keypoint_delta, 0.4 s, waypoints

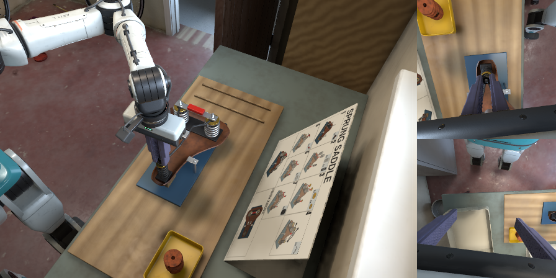R -385 481 163, 0 100 0, 61 0 79, 128. L -105 710 447, 0 100 0, -92 0 40, 15. Base. Camera 870, 2 81 58, 100 -2 0

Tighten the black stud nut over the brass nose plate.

R500500500 L500500501516500496485500501 B500500500
